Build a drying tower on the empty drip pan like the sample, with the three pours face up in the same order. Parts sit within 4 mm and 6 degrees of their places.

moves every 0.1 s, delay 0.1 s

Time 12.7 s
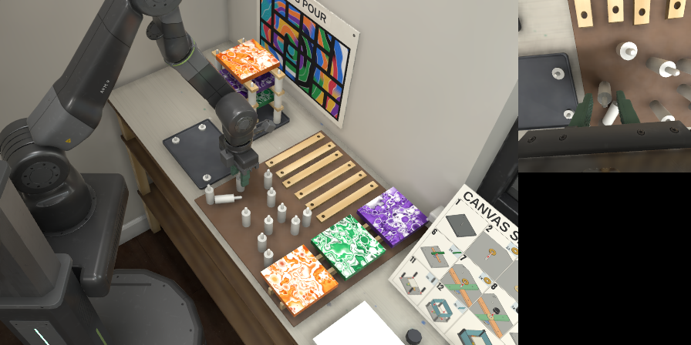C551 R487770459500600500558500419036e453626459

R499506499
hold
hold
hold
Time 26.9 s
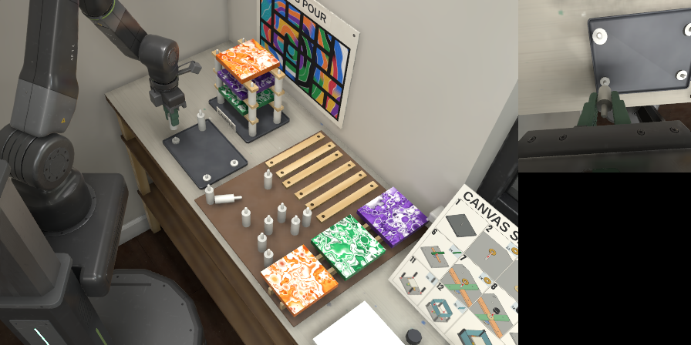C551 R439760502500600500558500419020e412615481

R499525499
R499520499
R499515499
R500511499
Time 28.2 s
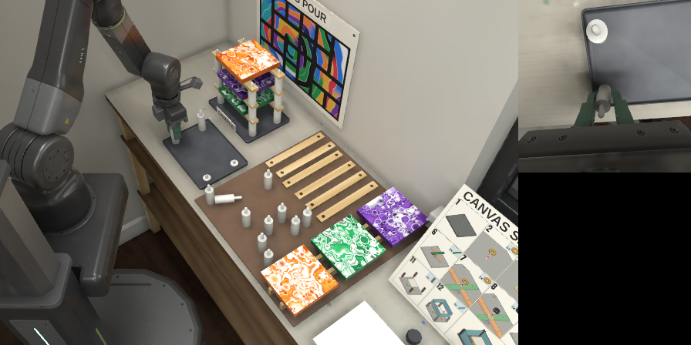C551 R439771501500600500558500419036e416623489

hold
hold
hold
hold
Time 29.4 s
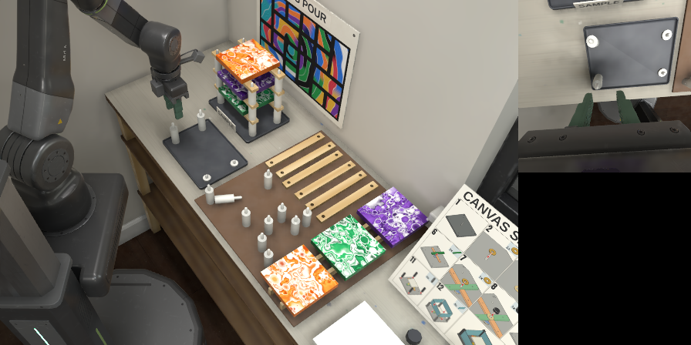C551 R445743497501600501558500419036e410605464

R538498469
R540503468
R541505468
R540505467
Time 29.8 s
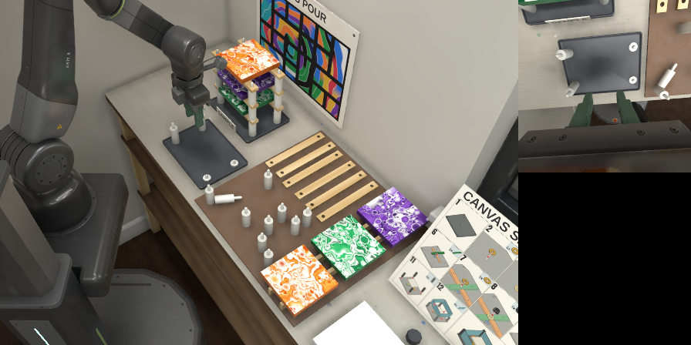C551 R462742483500600501558501419036e420606458

R540505467
R540505467
R540505468
R540505468
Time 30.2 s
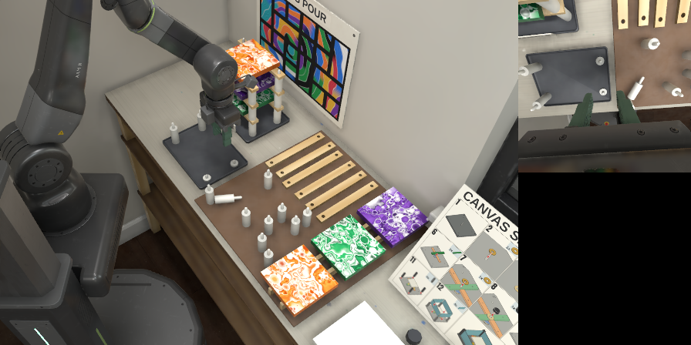C551 R480745469500600501558501419036e433609453

R540505468
R540505467
R540504467
R539504468
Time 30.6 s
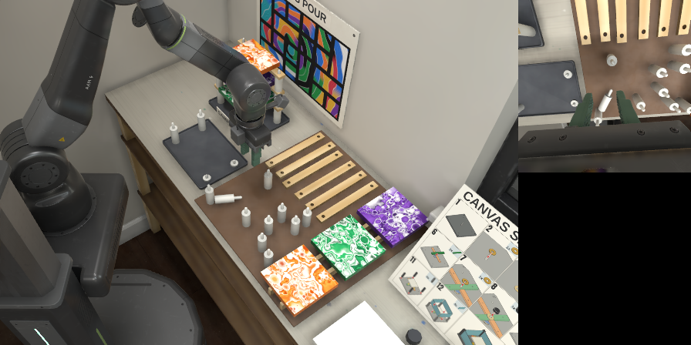C551 R499747455500600501558501419036e445615446

R539505468
R539505468
R539508469
R537514470
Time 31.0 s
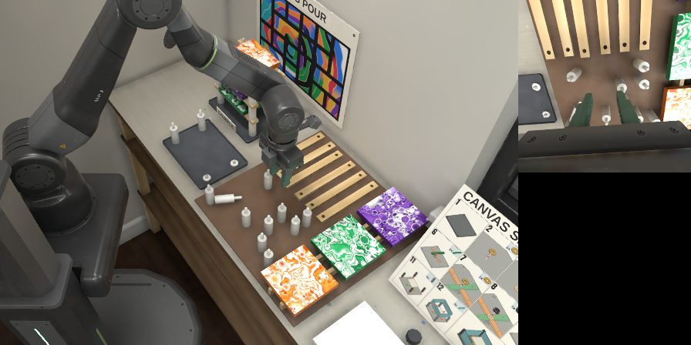C551 R517749440500600501558501419036e457622439

R531523475
R523529482
R512527491
R503521497
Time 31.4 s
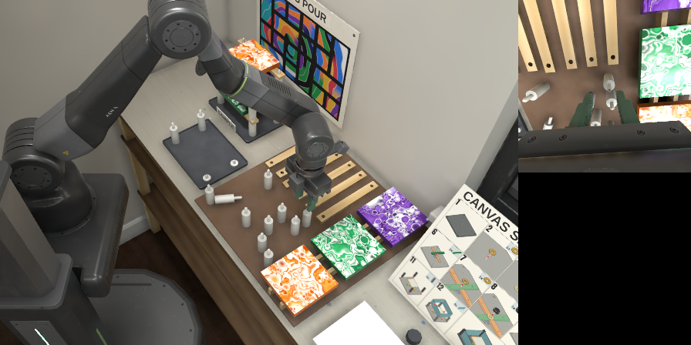C551 R529760431500600501558501419036e468633436

R499511500
hold
hold
hold
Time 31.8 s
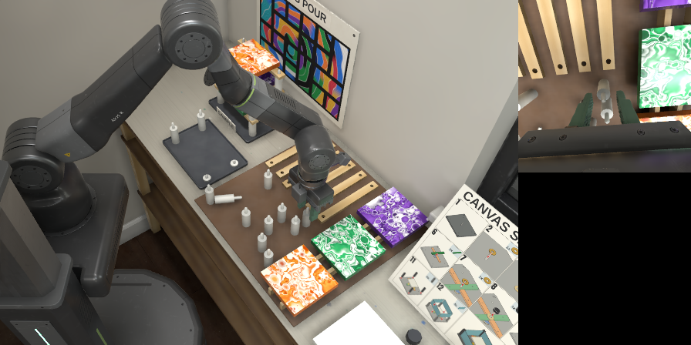C551 R529765430500600500558500419036e469635436

hold
R499499501
R499499502
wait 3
R499509501
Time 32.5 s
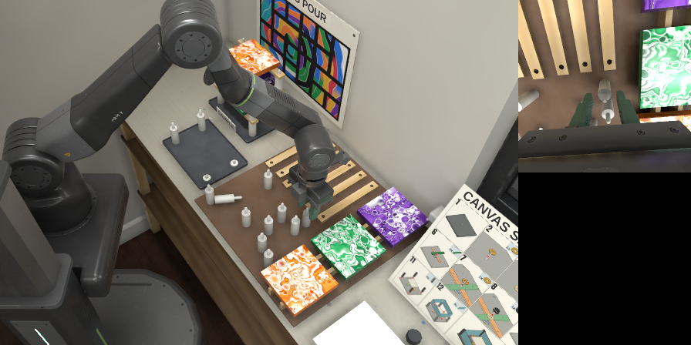C551 R529765431500600500558500419036e469635436

R499519501
R499519501
R499513501
R499506500
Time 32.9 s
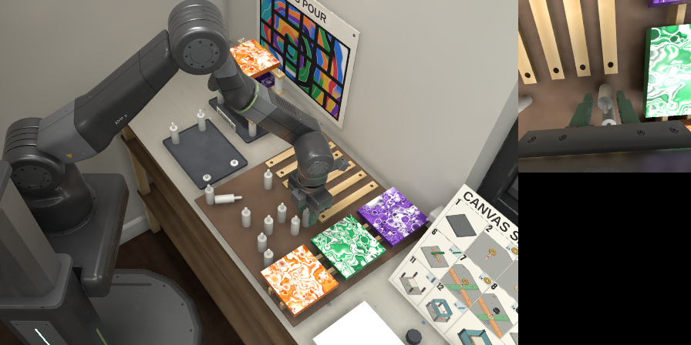C551 R529772431500600500558500419036e472640437

hold
hold
hold
R499499500500500500464
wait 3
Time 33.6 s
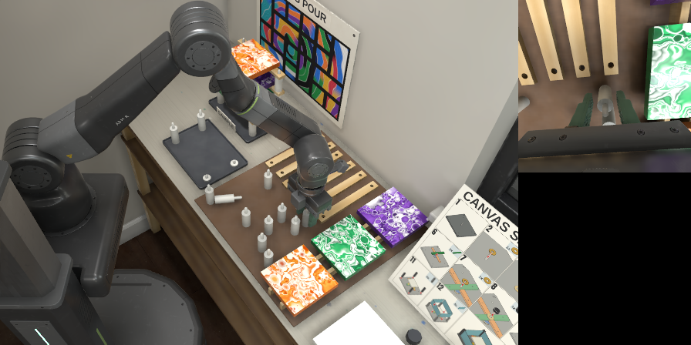C551 R529772431500600500558500419036e473640437

hold
hold
hold
hold
R498484501
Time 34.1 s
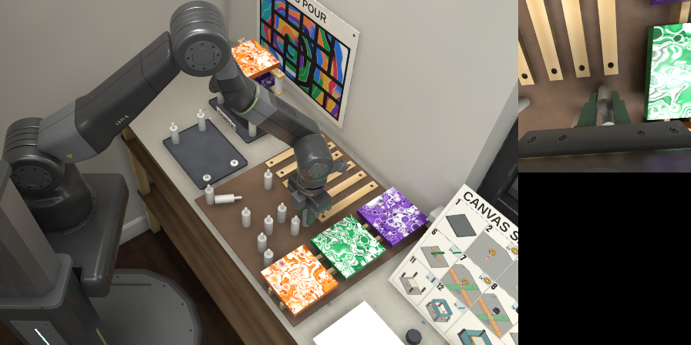C551 R529772431500600500558500419020e473640437

R496469504
R488463511
R480465520
R473467527
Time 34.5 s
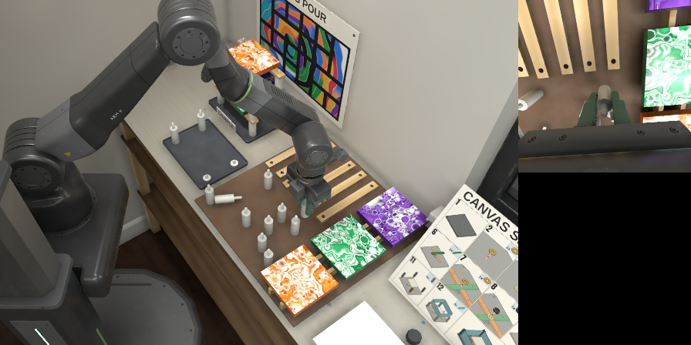C551 R526760434501600500558500419020e463629439

R469470532
R466478535
R464486537
R462492539
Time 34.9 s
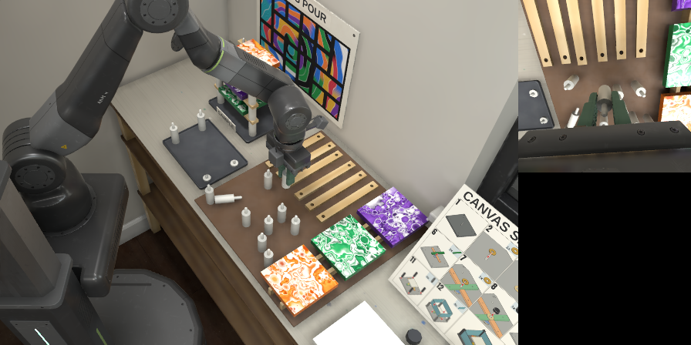C551 R512749449501600500558500419020e450618446

R461496539
R462502539
R463508538
R464515536
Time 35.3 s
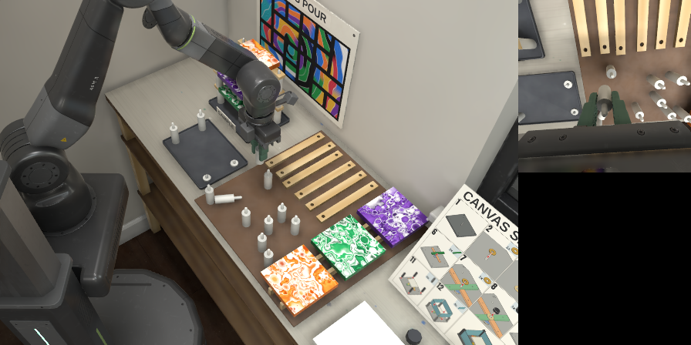C551 R496748466501600500558500419020e441615455

R467520533
R475519525
R483515517
R491508508
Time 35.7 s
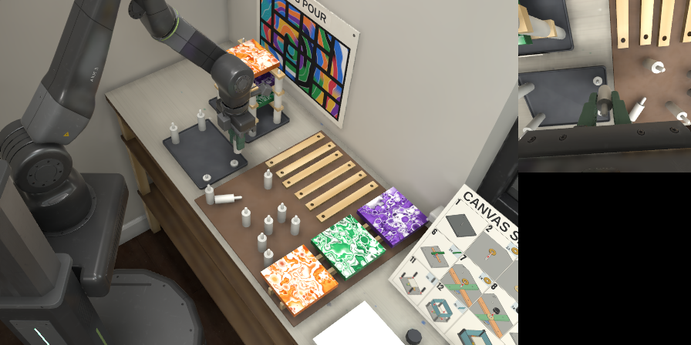C551 R483756479500600500558500419020e438618465

hold
hold
hold
hold
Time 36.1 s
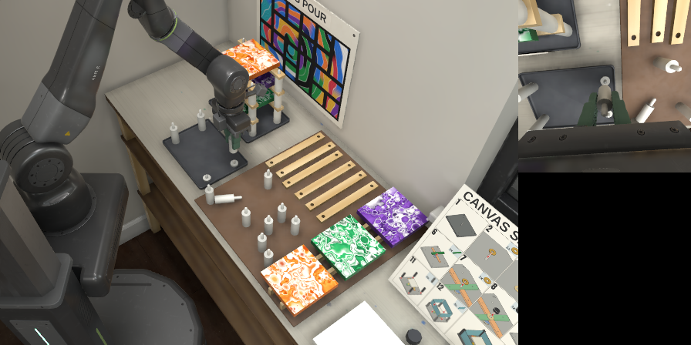C551 R482758480500600500558500419020e438618465

hold
hold
R499500499
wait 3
R499511499
R500523499
R500525499
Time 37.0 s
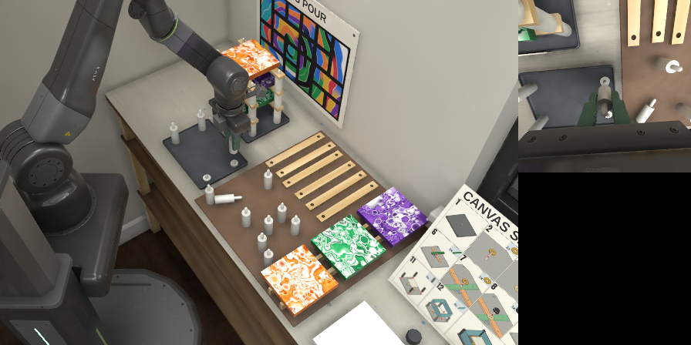C551 R482762480500600500558500419020e442622468

R499520499
R498515499
R499511500
R499507499
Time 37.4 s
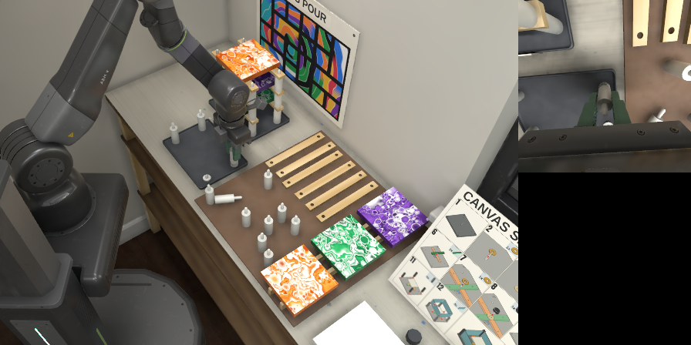C551 R482770480500600501558500419020e446627471

hold
hold
R499501499500499500515
hold
hold
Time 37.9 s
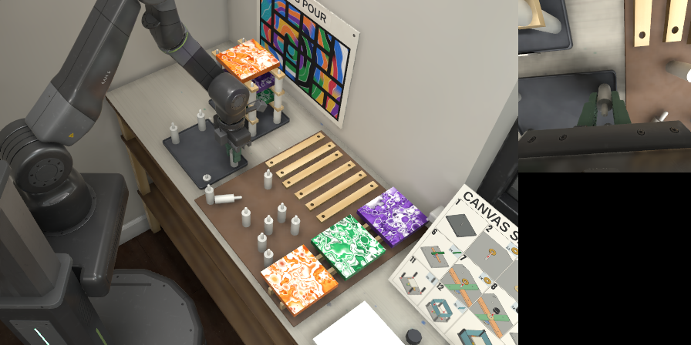C551 R482771480500600501559500419020e446627471

hold
hold
hold
hold
hold
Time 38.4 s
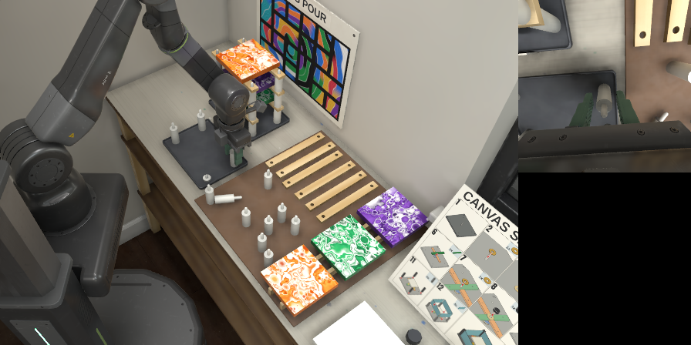C551 R482771480500600500559500419035e446627471

R499484500
R499469500499501501500
R498463498498504506500
R498466496496507510500
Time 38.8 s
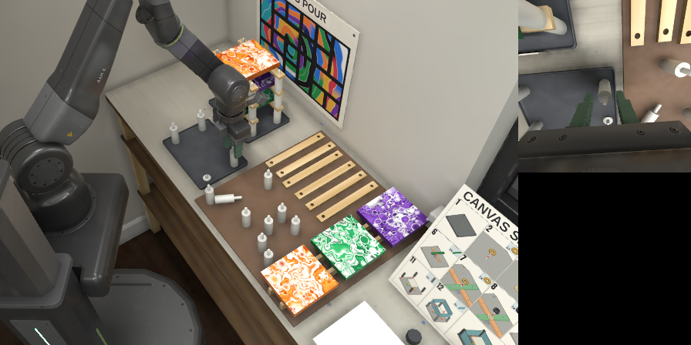C551 R482761480497600499557501418035e441621467

R500474492495508512500
R500484488495508514500
R502497483495509514500
R504506479494509514500
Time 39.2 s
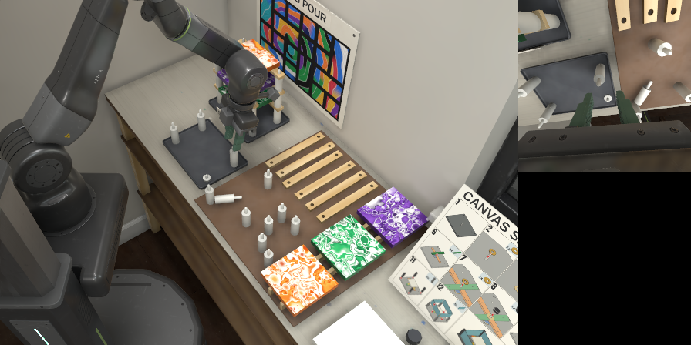C551 R482754475477597493545505411035e444621462

R505510477494509514500
R505512476495508513500
R505512476495508513500
R506512476495509514500
